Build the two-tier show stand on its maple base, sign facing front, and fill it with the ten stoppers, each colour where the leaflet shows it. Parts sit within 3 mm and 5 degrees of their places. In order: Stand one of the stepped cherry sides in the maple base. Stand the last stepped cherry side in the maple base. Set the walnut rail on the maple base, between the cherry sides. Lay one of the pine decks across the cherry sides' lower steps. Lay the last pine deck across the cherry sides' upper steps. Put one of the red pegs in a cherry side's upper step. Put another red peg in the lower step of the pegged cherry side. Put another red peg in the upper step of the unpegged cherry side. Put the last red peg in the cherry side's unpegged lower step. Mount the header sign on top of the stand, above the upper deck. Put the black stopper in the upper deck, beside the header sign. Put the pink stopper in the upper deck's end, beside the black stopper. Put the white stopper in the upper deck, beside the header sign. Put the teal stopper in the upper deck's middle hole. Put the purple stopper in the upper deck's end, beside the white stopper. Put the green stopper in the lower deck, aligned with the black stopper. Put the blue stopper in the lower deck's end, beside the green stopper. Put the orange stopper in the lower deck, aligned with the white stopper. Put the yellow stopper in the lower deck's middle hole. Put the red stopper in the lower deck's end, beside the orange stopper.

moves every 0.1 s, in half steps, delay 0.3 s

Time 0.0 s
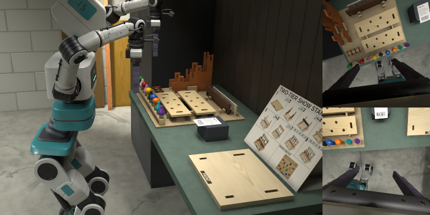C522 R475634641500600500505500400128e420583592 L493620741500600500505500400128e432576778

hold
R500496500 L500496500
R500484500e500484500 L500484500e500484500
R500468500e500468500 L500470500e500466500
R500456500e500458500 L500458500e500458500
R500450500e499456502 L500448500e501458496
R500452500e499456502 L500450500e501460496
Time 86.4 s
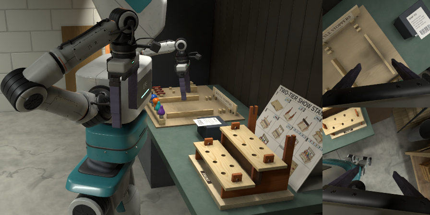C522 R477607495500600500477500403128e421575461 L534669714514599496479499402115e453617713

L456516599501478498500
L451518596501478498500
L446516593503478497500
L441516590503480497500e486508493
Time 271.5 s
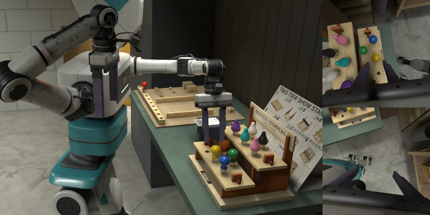C522 R462607511500600500484500401128e407575475 L551657563506597476403500476050e530611650

L470506608509500504500e483500586
L470506608509500504500
L468508606509500504500
L468508606509500504500
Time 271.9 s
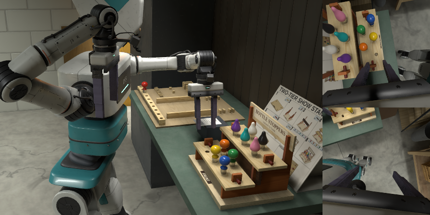C522 R462607512500600500484500401128e407575475 L546655586505598481403500475050e529612670

L466506607509500504500
L466506607509500504500
L465508605509500504500
L463508605509500504500
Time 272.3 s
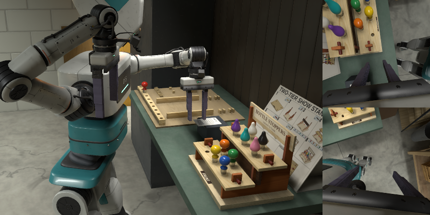C522 R462607512500600500484500401128e407575475 L539657610504599486403500475050e523613689

L463506605509500502500
L461504606509500502500
L461506606509500504500
L461506604509500504500
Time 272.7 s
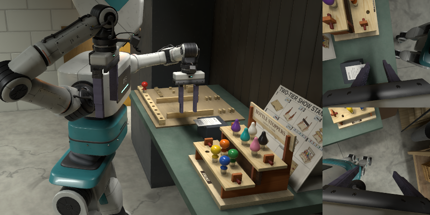C522 R462607512500600500484500401128e407575475 L531658633502600492403500475050e510615707

L461506604509500504500
L461504604509500502500
L461504604509500502500
L460506602507500503500
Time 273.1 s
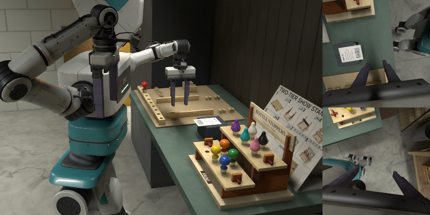C522 R462607512500600500484500401128e407575475 L523659656501600498403500475050e491614723

L460506602507500503500e392494519
L460504602509500504500e396498510
L460504602509500502500e401494499
L460506602509500502500e400486493
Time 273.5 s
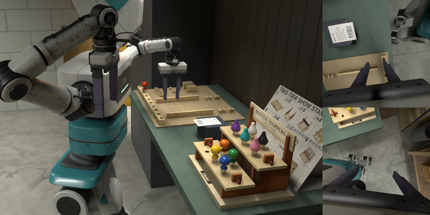C522 R462607512500600500484500401128e407575475 L514660679499600503403500475050e465612732

L460504602509500502500e404466484
L461504604509500502500e414460477
L461504604511500502500e427476476
L461504604511500502500
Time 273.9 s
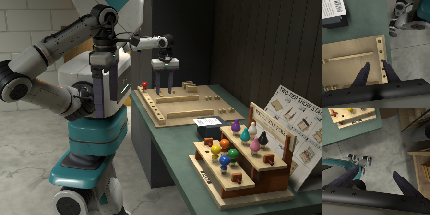C522 R462607512500600500484500401128e407575475 L505661702498600508403500475050e442610732

L460504602509500502500
L462504601509500502500
L462504601509500502500
L463504603509498502500
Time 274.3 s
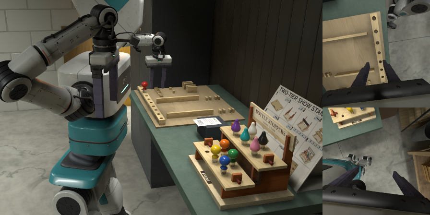C522 R462607511500600500484500401128e407575475 L496662725496599514403500475050e424604727

L463504603509498502500e479504491
L465506603511500502500
L468510592511500502500
L478516571
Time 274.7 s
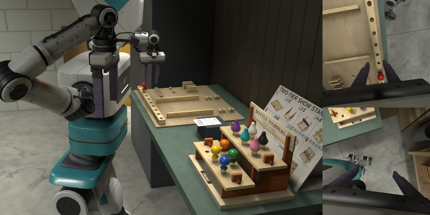C522 R462607511500600500484500401128e407575475 L487663748494598519403499474050e417602723

L488516544
L496508517
hold
hold
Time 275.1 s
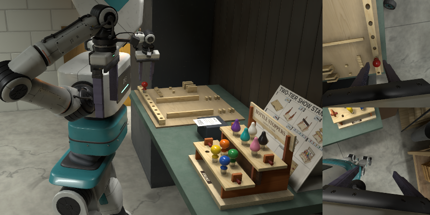C522 R462607512500600500484500401128e407575475 L479666768493597525403500474050e415603722

hold
hold
L499522506
L498544511
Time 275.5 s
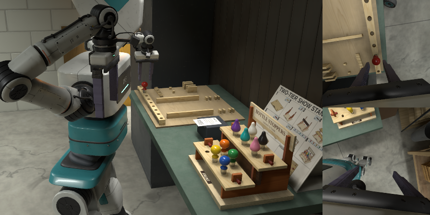C522 R462607511500600500484500401128e407575475 L479666770493597525403500474050e415603722

L496550511
L496544511e500514502
L499524506e500512502
L500506502
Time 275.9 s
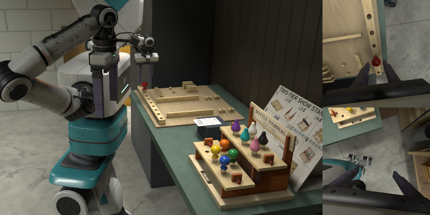C522 R462607511500600500484500401128e407575475 L479671771493597525403500474050e415604722

hold
hold
L500500500500500500460
L500500500500500500460
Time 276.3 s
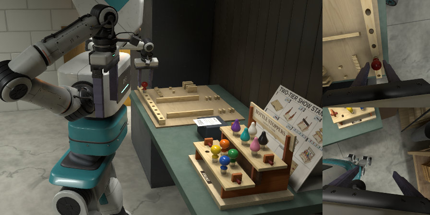C522 R462607512500600500484500401128e407575475 L478677773493597525403500474050e416606723

L500500500500500500460
L500500500500500500462
L500496500
L500470500
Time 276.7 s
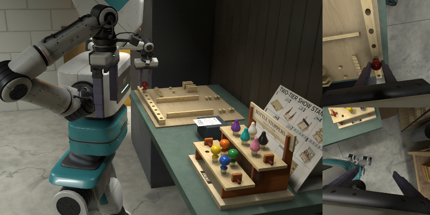C522 R462607512500600500484500401128e407575475 L478677773493597525403500474037e416606723

L503440495
L515426478500504498500
L533430457500508498500
L550454435497510497500e514498507
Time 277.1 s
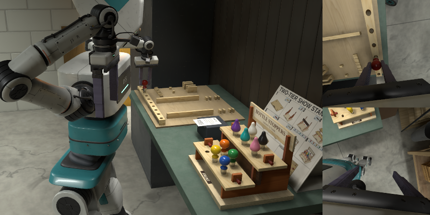C522 R462607512500600500484500401128e407575475 L478673773493597525403500474036e415605723

L563480417497512495500e517508510
L568492412496512493500e524508513
L567494410494514493500e526506514
L565494409494514491500e532508515
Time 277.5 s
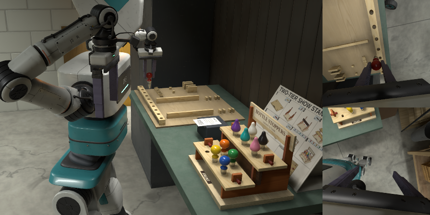C522 R462607511500600500484500401128e407575475 L487660761497597525402502480036e417602723

L565494409496514491500e537508516
L565492409496514491500e545510518
L565492409496514491500
L562492407496514491500
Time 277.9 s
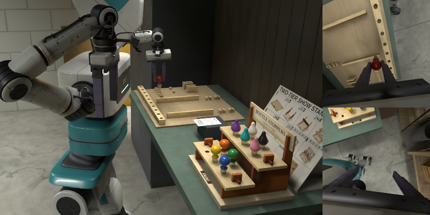C522 R462607512500600500484500401128e407575475 L500659744504597523401507489036e423604726

L560492406496514491500
L558492404498514492500
L556494405498514492500
L556494405499512494500
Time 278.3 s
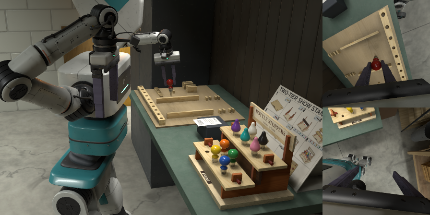C522 R462607512500600500484500401128e407575475 L516657721514597519401514501036e434606730

L553492403499512496500
L549492402499512496500
L547492403501512498500
L544492401502512500500e631526463
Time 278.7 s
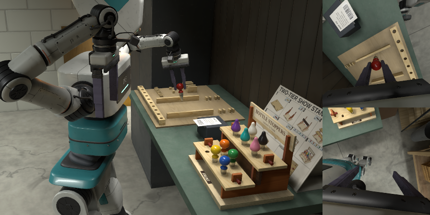C522 R462607512500600500484500401128e407575475 L527656702520596517402519509036e453609733

L542492400502512500500e623516448
L537494397502512501500e615498440
Re502502500 L535494395505510503500e603480432
L531492396505510503500e590466429
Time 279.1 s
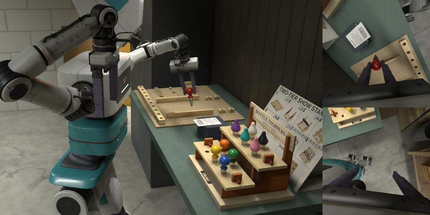C522 R462607512500600500484500401128e407575475 L539654677523596516404520519036e482615727

L529492397503512503500e575454427
L525492396503512503500e565440419
L520492395503510505500e556436415
L516492393503510505500e546434409
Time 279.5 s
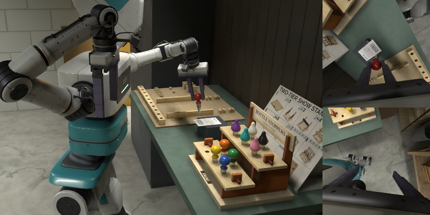C522 R462607511500600500484500401128e407575475 L546652654522596518405516528036e506611712

L514492392503510505500e535432403
L510492393503510505500e525434397
L505492392501510506500e521456398
L503492390501510506500e520480395
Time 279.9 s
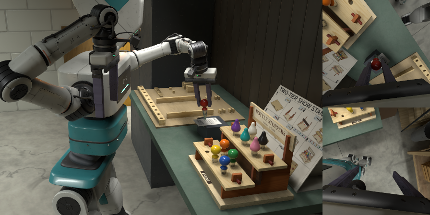C522 R462607512500600499484500401128e407575475 L551651631519596520407511536036e519597692

L499494391501510506500e517494389
L495494392501510506500e508498393
L491498393501512504500e501502393
L487514394501512504500e496512396
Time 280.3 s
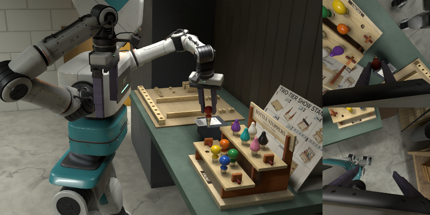C522 R462607512500600499484500401128e407575475 L552649607515596522409505542036e524587668

L485530403501510504500e492520405
L490542430500508502500
L495546460
L498532482
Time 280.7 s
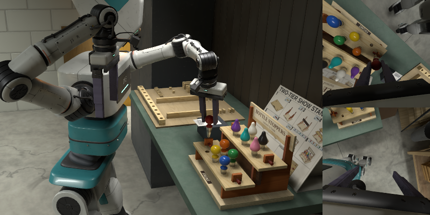C522 R462607511500600499484500401128e407575475 L550650583513596523413500549036e525588644

hold
hold
hold
L500508500
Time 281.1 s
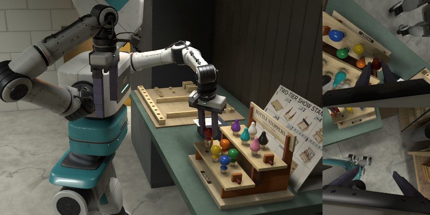C522 R462607512500600500484500401128e407575475 L549658575513596523414500551036e524593633

L500518500500500498500
L500526502
L499530502
L500526500
L500520500
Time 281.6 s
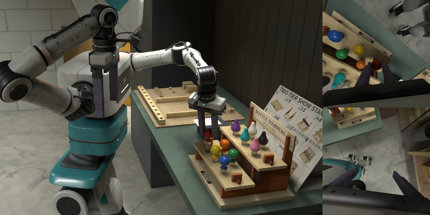C522 R462607511500600500484500401128e407575475 L549660575514596523414500552036e525594633

L500512500
L500506500
hold
L500502500
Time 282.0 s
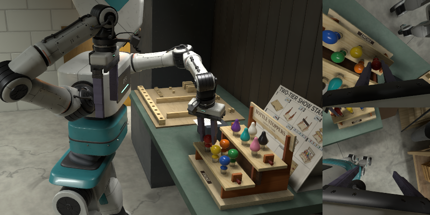C522 R462607512500600500484500401128e407575474 L549665575514596523414500552036e525597634

hold
hold
L500502500500500500514
hold
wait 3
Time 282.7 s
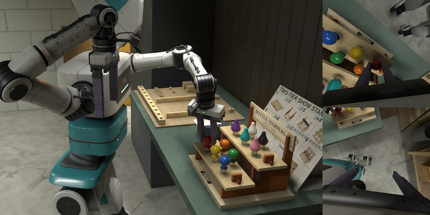C522 R462607512500600500484500401128e407575474 L549666575514596522414501551036e525597634

hold
L498484499
L494458493
L478438501e491462504
L455432519e494456526
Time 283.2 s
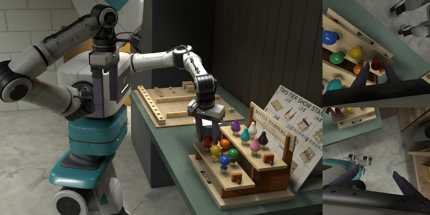C522 R462607512500600500484500401128e407575474 L549667575514596523414501551050e526597634

L435442538e496456546
L422462551e491446556
L424476551e490452552
L438484543e493472541
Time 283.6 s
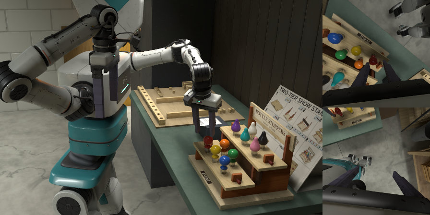C522 R462607511500600500484500401128e407575475 L543655576514596522414501552050e524590636

L459490528
L482496512
L497500503
hold
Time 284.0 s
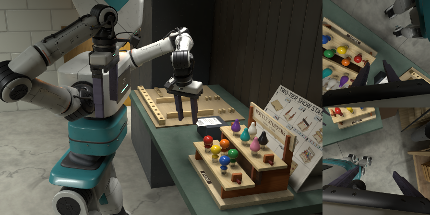C522 R462607512500600500484500401128e407575475 L528648587515596522414502552050e522581647

hold
hold
hold
hold
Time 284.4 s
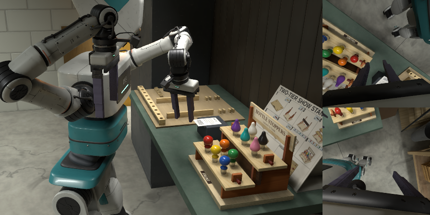C522 R462607511500600500484500401128e407575475 L525648588514596522414501552050e522580648

hold
hold
hold
hold
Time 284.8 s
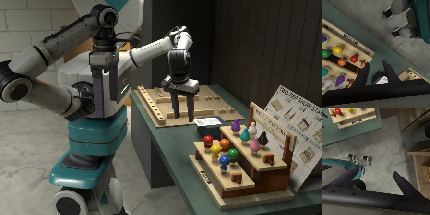C522 R462607512500600500484500401128e407575475 L525648588514596523414501552050e522580648

hold
hold
hold
hold
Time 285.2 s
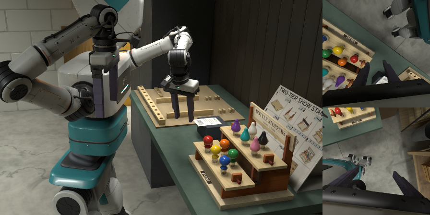C522 R462607512500600500484500401128e407575475 L525648588514596523414501552050e522581648

done
